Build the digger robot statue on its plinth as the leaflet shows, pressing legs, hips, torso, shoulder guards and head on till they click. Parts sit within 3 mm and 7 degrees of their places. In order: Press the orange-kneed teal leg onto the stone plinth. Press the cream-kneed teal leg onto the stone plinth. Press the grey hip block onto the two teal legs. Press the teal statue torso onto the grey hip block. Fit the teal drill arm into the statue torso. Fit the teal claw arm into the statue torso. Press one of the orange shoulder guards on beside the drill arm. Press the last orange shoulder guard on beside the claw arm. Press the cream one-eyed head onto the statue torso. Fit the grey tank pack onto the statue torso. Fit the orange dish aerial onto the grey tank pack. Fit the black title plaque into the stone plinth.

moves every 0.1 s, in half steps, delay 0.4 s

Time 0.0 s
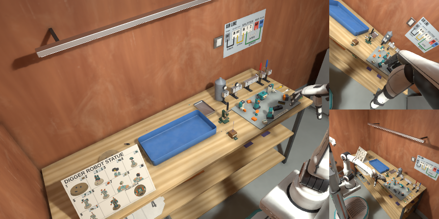C541 R678752513501600499442501581136t521485675i530648677m506649678r482650673l460647646e645659408

hold
Ri499500500m500498500
Ri497500500m500473498r500485502l500497502
Ri494500500m501437479r501441491l502469509
Ri493500499m502425446r502417458l509424494
Rm503449440r503434425l510416453
Rm502480460r501474440l505452435
R498500499m501496486r501495474l502489452
Rm500499491r501500497l500500485
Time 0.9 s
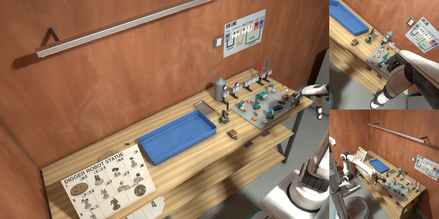C541 R678752513501600499442501581125t521485675i526649677m506613672r482622674l461636651e645659408

Rr501500497l501500497
R500494500r501500497l501500497
R500480500r500500497l500501496e500482500
R500464500r500500497l500500498e500464500
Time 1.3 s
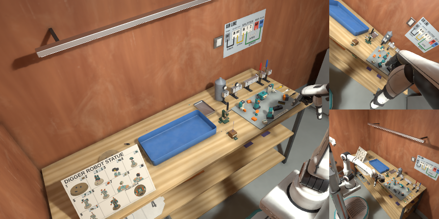C541 R678752512501600500442501581097t521484675i522643678m509562612r485557599l469555591e645659408

R500452500l500501499e500456500
R499450497r500500498e499458497
R499452497e499460497
R500458500e500460500
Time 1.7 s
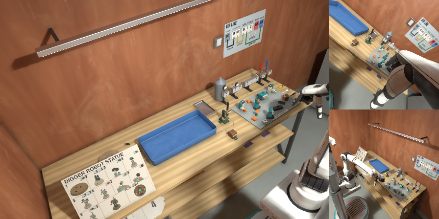C541 R678751513500600499442501581097t521484675i522643678m509562606r486557597l470555586e645657408

R500460500e502460501
R498460499e500460500
R498466499e501460503
R498480499e503468503
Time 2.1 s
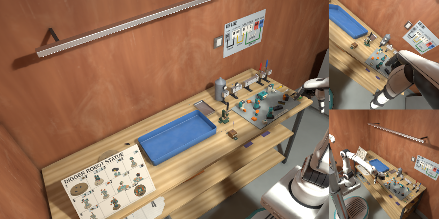C541 R678740512501600500442501581097t521484675i522643678m509562606r486557594l470556585e645648407

hold
hold
hold
hold
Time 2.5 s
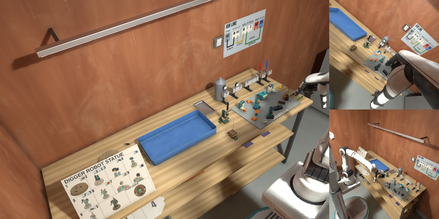C541 R678732512500600499442501581097t521484675i522643678m509562606r486557594l470556585e645639407

R500498500
B503502500
B510507500
B520514500
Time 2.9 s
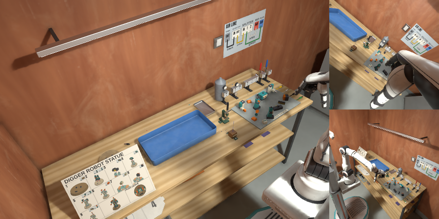C541 R678731512500600499442501581097t521484675i522643678m509562606r486557594l470556585e645637408

B531521500
B539527500
B545531500
B549533501
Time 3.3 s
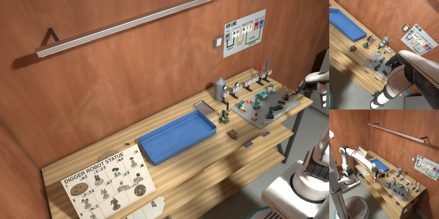C541 R676731513500600500442500581097t521484675i522643678m509562606r486557594l470556585e643637409

B553536501
B553536500
B551535500
B547532500
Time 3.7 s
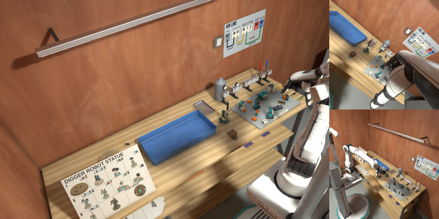C541 R658731520500600500442501581097t521484675i522643678m509562606r486557594l470556585e625637415

B542529500
B534523500
B525517500
B515510500
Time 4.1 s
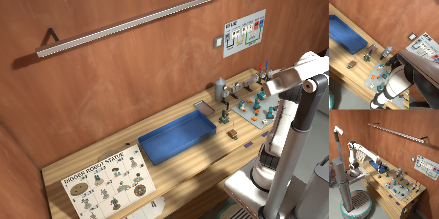C541 R631731530501600499441501581097t521484675i522643678m509562606r486557594l470556585e599637425

hold
hold
hold
hold
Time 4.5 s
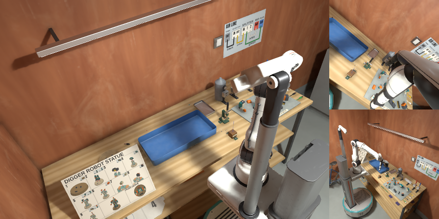C541 R614731536501600499441501581097t521484675i522643678m509562606r486557594l470556585e581637431

R486494498500498500500t500501500i500501500
R472490494501496498500t500506501i500495500
R452490490501492498500t500511501i500490500
R432490486503488499500t500515501i500488500
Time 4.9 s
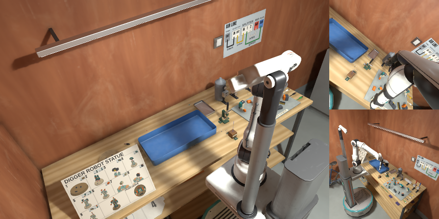C541 R613731536501600499441501581097t521484675i522643678m509562606r486557594l470556585e580637432

R409492483503484497500t500513501i500489500
R393494480503480497500t500512500i500488500
R383496478503478497500t500512500i500489500
R377498477503478499500t500510500i500489500
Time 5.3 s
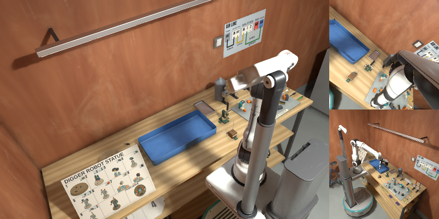C541 R607730536501600500439501579087t522491676i522636678m509562606r486557594l470556585e578637429

R371500475503478499500t500510500i500490500
R373500476504478500500t500510500i500495500
R373502476506478501500t500501500i500497500
R375502476506478502500t501511499i501485498m500500497r500500497l501500498
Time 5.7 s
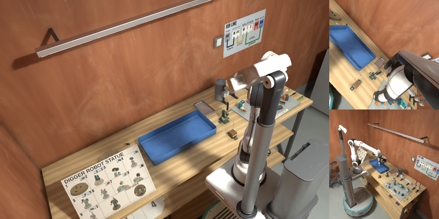C541 R585729532505600503428501570062t522508677i522621678m509562606r486557594l470556585e573638418

R376504475504476502500t500502500i500499500m501500500r499500500l501500500
R373506476504476502500t500510499i500494499m500500499r500500499l500500499
R375508476506478502500t499498500i499507500m500500502r500500501l500500501
R375508476506478502500i499505500
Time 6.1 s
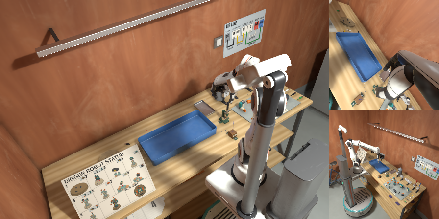C541 R558729527507600506418502557047t522519677i522612678m509562606r486557594l470556585e575639409

R376510475505478504500m500500501
R375512476505478504500
R377512477505478504500
R375514476505476504500
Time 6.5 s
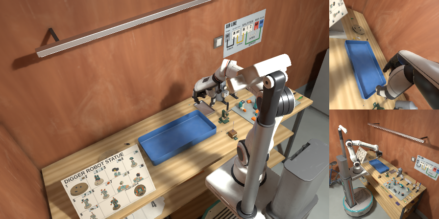C541 R531730522508599510409503542036t522526676i522605677m509562605r486557593l470556584e580639409

R376516475507476505500
R378516475507478505500
R377518477505478504500
R379520478505478504500
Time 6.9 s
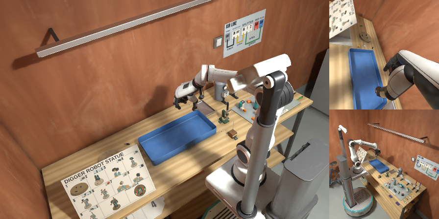C541 R503733517507599515404503527043t521522676i521611678m509562606r486557594l470556585e581638418

R379522478505478504500
R380522476507478505500
R379526478506476507500
R381528477504478506500
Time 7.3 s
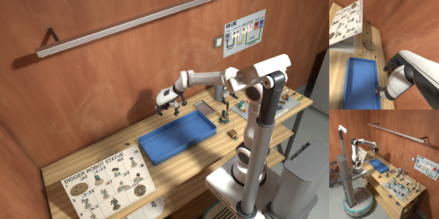C541 R476737513504598519401503510043t521522676i521611678m509562606r486557594l470556585e573637430

R382530480504478506500
R381534479506478507500
R383538478506478507500
R385540479504478506500
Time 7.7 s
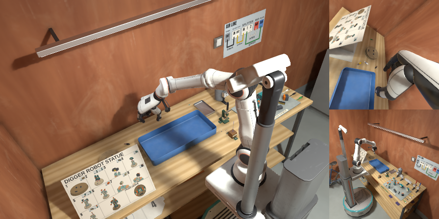C541 R449742508501597524400502493043t521522676i521611678m509562606r486557594l470556585e558640441

R387544479504478506500
R389550480506480507500
R393558480506480507500
R397564482503480508500
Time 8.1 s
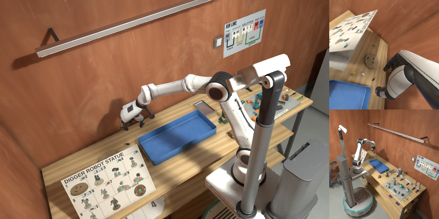C541 R423750503496596527403502477043t521522676i521611678m509562606r486557594l470556585e539648449

R404576485503482508500
R412584486503484508500
R430588490503486508500
R449586493502490505500
